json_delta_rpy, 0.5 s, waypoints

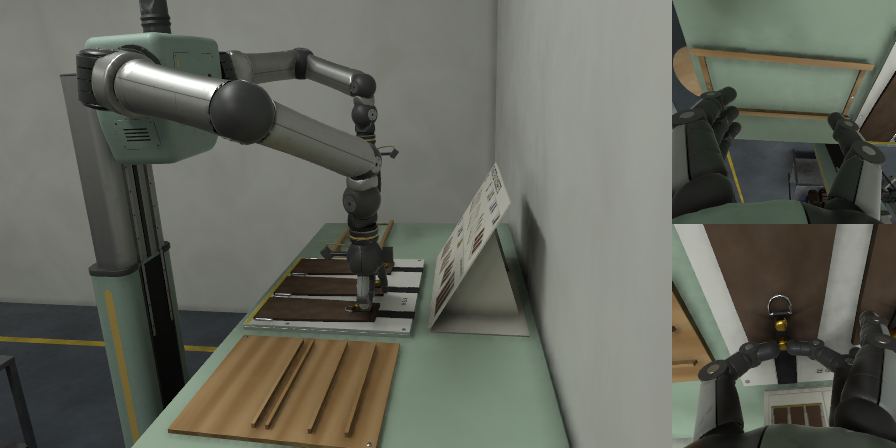R 535 -146 23, 1 3 -100, 1 100 3, 7, tips 0 -14 129, 23 87 141, 0 11 130, -23 87 141. L 455 391 145, 0 -1 -100, -1 -100 1, 105, tips 0 62 145, 23 -60 147, 0 -61 146, -23 -61 146. Base. Camera 718 -1165 505, -22 94 -28, 98 21 -6

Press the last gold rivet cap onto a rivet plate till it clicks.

{"right": {"position": {"x": -0.7, "y": -0.1, "z": -7.3}, "grip": 0.00, "thumb": {"thumb_x": 0.0, "thumb_y": 5.9, "thumb_z": -2.8}, "index": {"index_x": 0.0, "index_y": -8.5, "index_z": 3.7}, "middle": {"middle_x": 0.0, "middle_y": -9.1, "middle_z": -4.8}, "ring": {"ring_x": 0.0, "ring_y": -6.9, "ring_z": 3.6}}, "left": {"position": {"x": 0.2, "y": -0.1, "z": -0.1}, "thumb": {"thumb_x": 0.0, "thumb_y": 0.7, "thumb_z": 0.0}, "index": {"index_x": 0.0, "index_y": -0.5, "index_z": 0.3}, "middle": {"middle_x": 0.0, "middle_y": 0.1, "middle_z": 0.0}, "ring": {"ring_x": 0.0, "ring_y": -0.1, "ring_z": -0.1}}}
